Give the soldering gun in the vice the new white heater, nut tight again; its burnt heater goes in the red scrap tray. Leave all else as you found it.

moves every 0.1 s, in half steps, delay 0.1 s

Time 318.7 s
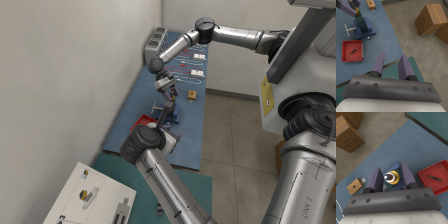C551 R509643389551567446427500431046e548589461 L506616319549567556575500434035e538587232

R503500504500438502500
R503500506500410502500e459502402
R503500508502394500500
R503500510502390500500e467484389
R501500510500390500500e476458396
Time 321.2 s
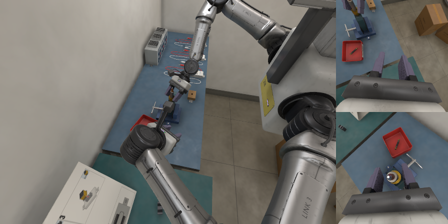C551 R505643389446567449431500573046e555553463 L506616319549567556575500434035e538587232

R506500499500400500500
R506500501500402500500e487568508
R508500501498398500500
R510500501498396498500e458554451
R512502503500392498500e449540423
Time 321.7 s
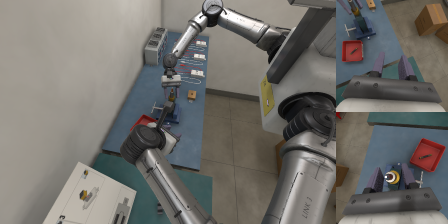C551 R507643389517567428403499477046e554570470 L506616319549567556575500434035e538587232

R512500503500396498500e448530409
R508498503500416498500e459524419
R506500503500440498460e473518438
R506500503500468500460
R502500500500490500460
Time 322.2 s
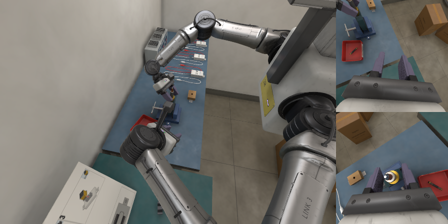C551 R509643390562567459445500417046e543579450 L506616319549567556575500434035e538587232

R500500500500498500460
R500500500500500500465
hold
hold
hold
R500500498500522500500
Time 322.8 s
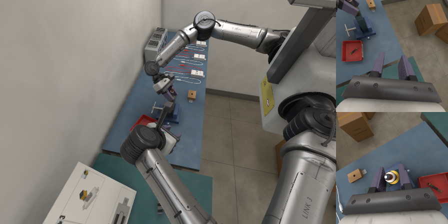C551 R509643390563567460446500416031e543579449 L506616319549567556575500434035e538587232

R498500496500546500500
R497500494500572500500e532478568
R493500493500592500500
R491500495500602500500e551462581
R490500497500604500500e547456564
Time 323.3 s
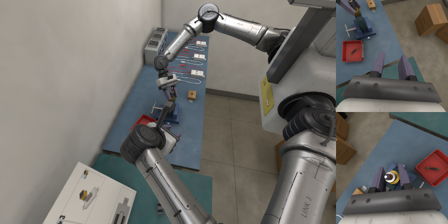C551 R508643389530567432409500460031e549575463 L506616320549567556575500434035e538587233

R490500499500604500500e539442541
R490500499500604498500
R490500501500604498500
R492500503500604500500
R491500505498604500500e476438429
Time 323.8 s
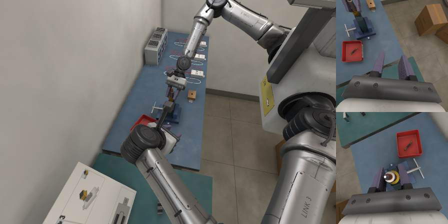C551 R505643389461567437415500552031e557560470 L506616319549567556575500434035e538587232

R493498505498602500500e471478436
R493500507498602500500e470530466
R497500508498602500500e466570482
R499500510500604500500e460576465
R501500510498604500500e459558439
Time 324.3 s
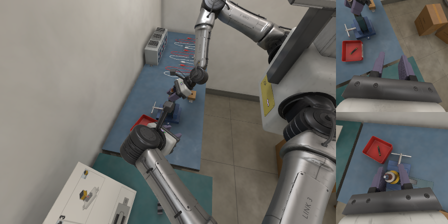C551 R503644391426567495493500600031e550559457 L506615319549567556575500434035e538587232

R503500510498604500500e462542427
R505500509498604500500e467540423
R507500509500604500500e473530422
R509500507500604500500e478534429
R511500505500604500500e484522432
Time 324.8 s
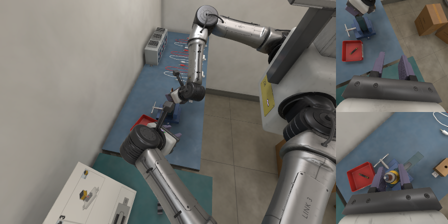C551 R505644394454567558578500563031e541570438 L506616319549567556575500434035e538587233

R512500503500604500500e489504428
R512500501500604500500e492512447
R512500499502604500500e495516457
R512500497502602500500e495524471
R511500495500602500500e497538496
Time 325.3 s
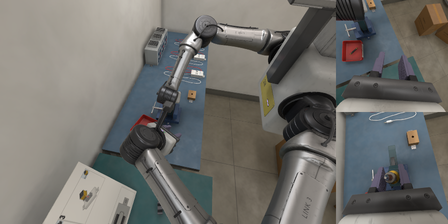C551 R507644395515567573598500481031e538575423 L506616319549567556575500434035e538587233

R511500493500602502500e498544516
R509500491500602500500e501534524
R507500491500602500500e503528541
R505500489500604500500e507520557
R503500488500602500500e511516574 Le502506498
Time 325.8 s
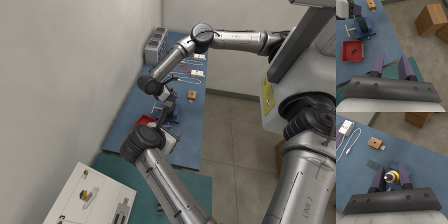C551 R510644393570567523532500405031e538584427 L506616319549567556575500434035e538586233

R501500488500602500500e521514593
R499500488500602500500e530512606
R497500490500600500500e535512609
R497500492500582500500e539514595
R497500494500560500500e534512571
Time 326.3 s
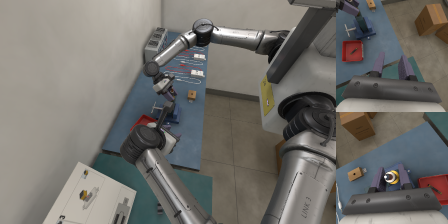C551 R509644390561567457443500418031e544588452 L506616319549567556575500434035e538587233

R498500496500532500500
R500500498
hold
hold
R502500500500500500515
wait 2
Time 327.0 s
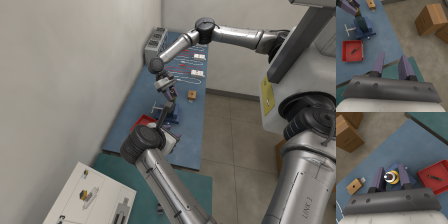C551 R509644389551567446427500431031e548590461 L506616319549567556575500434035e538587232

hold
hold
hold
R498500500500496500500
R500500502500478500500
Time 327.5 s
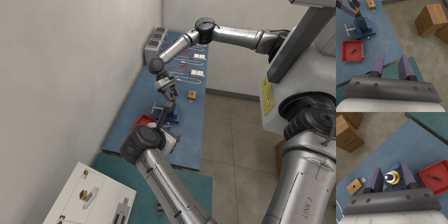C551 R509644389551567446428500431046e548590461 L506616319549567556575500434035e538587233

R504500502500452500500
R505500505500424500500e464500417
R505500507500402500500
R503500510502390500500
R501500510502388500500e475472392
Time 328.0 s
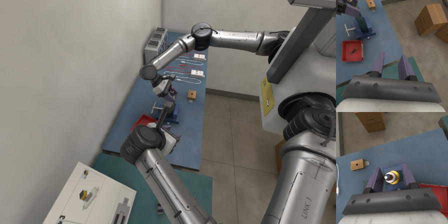C551 R510644391573567485481499402046e542590445 L506616319549567556575500434035e538587233

R499500512500388500500e479450403
R494498513500388500500e489446422
R495500511502388500500e497452445
R493498509502390500500e500450464
R489500507500390500500e504448482
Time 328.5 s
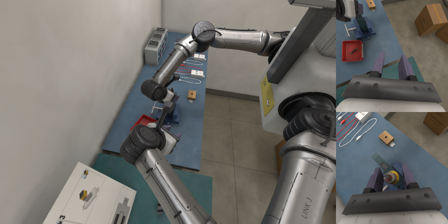C551 R509644394550567555574500433046e537580423 L506616319549567556575500434035e538587233

R487498505500390500500
R488500503500390500500
R488500501500390500500
R488500499500390500500
R489500495500390500500
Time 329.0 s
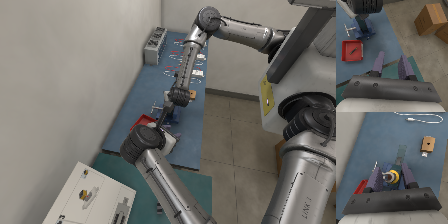C551 R506644395479567571596500529046e539567423 L506616319549567556575500434035e538587233

R491500493500392500500
R493500491500392500500
R493498489500390500500e527452562
R495498489498390500500e532456568
R497500488498390500500e536472585
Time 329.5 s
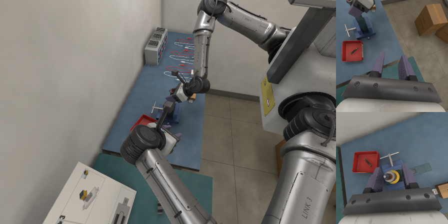C551 R504644392428567519526499597046e544555437 L506616319549567556575500434035e538587232

R499500488498392500500e539492597
R501498488498392500500e540506600
R503498490498392502500
R505500493500394502500
R505500495500398500500
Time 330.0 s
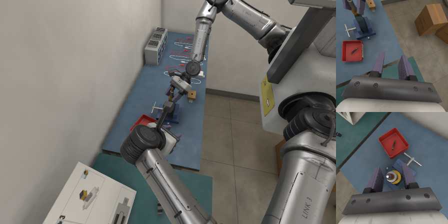C551 R505644389446567449432500573046e554553461 L506616319549567556575500434035e538587232

R504500497500400500500
R506500501498400500500
R508500503498400498500e482574500
R510502503500398498500e464554463
R510500499500394500500e451546436
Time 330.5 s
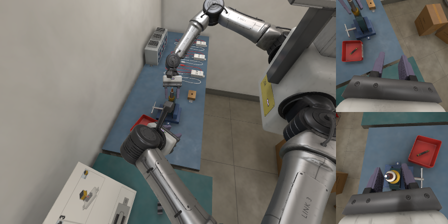C551 R507644389509567426401500488046e556570471 L506616319549567556575500434035e538587233

R512500501500392500500e448538417
R509500505500402498500e452532412
R507498505500424498500e465520425
R506500503500452498460e478512449
R504500500500478498460
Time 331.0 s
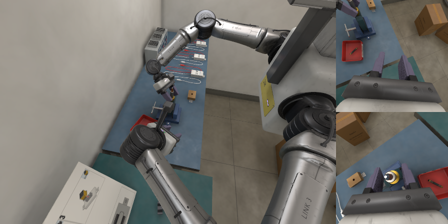C551 R509644390558567454438500421046e544579452 L506616319549567556575500434035e538587233

R502502500500494498460
R500500500500500500500
R500500500500500500460
R500500500500500500465
hold
